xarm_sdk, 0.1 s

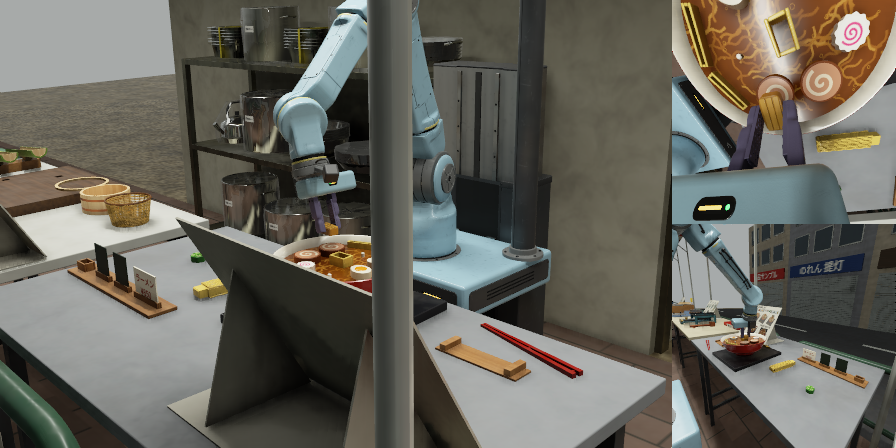R 466 121 144, 4 31 -95, 99 -11 1, 22. Base. Camera 1309 1106 540, -64 -72 -29, -74 67 -3
arm.set_servo_cartesian([466.3, 120.8, 143.9, 179.7, -18.3, 83.6])
arm.set_gripper_position(254)
base.move(0.0, 0.0, 0.0)

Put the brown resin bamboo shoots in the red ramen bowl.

arm.set_servo_cartesian([447.1, 169.2, 134.8, 179.7, -19.0, 90.1])
arm.set_gripper_position(149)
